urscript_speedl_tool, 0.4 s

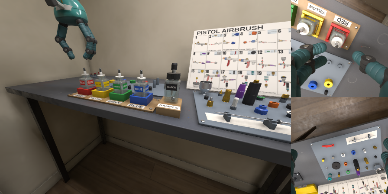R 245 -137 55, 0 100 0, -83 0 56, 126, tips 0 -75 146, 12 74 147, -12 74 147. L -226 -22 362, 0 100 0, -100 0 2, 39, tips 0 29 145, 12 -27 146, -12 -27 147. Base. Head 34 20. Camera 122, 0 35 94, 100 0 0

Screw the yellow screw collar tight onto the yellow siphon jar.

speedl(in_tool([0.000, 0.000, 0.000, 0.00, 0.00, 0.00]), a=5) # right
rq_move(0) # right
set_thumb([0.000, 0.000, 0.000]) # right
set_index([0.000, 0.000, 0.000]) # right
set_middle([0.000, 0.000, 0.000]) # right
speedl(in_tool([-0.097, -0.015, 0.016, 0.00, 0.01, 0.23]), a=5) # left
rq_move(149) # left
set_thumb([0.000, 0.018, -0.002]) # left
set_index([0.000, -0.017, 0.000]) # left
set_middle([0.000, -0.019, 0.000]) # left
set_base([0.000, 0.000, 0.000])
set_head([0.00, 0.00])
